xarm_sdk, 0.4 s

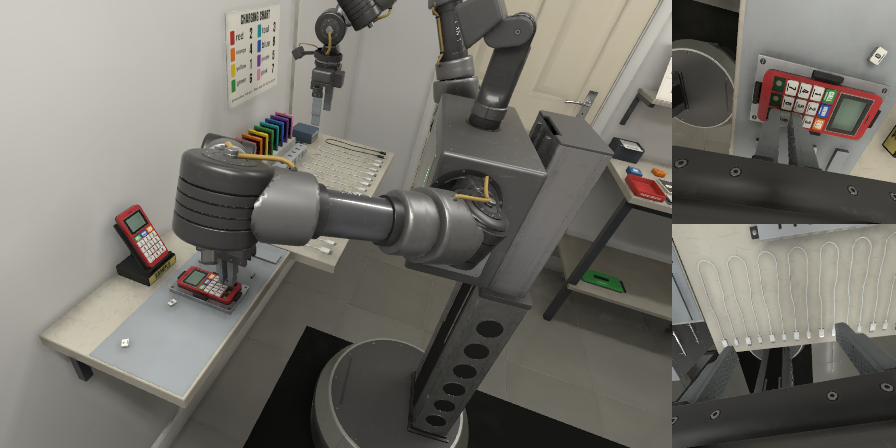R 421 -179 277, 0 0 -100, 0 -100 0, 110. L 488 252 40, 0 -1 -100, 99 -11 0, 11. Base. Camera 208 790 645, 10 -80 -59, -97 -22 14
right.set_servo_cartesian([421.3, -178.5, 276.6, -180.0, 0.0, 0.0])
right.set_gripper_position(850)
left.set_servo_cartesian([488.2, 251.8, 40.0, -179.8, 0.4, 83.9])
left.set_gripper_position(83)
base.move(0.0, 0.0, 0.0)

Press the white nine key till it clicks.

right.set_servo_cartesian([421.6, -178.6, 276.5, -180.0, 0.0, 0.0])
left.set_servo_cartesian([488.3, 251.9, 35.6, -179.9, 0.4, 83.9])
left.set_gripper_position(71)
base.move(0.1, 0.0, 0.0)
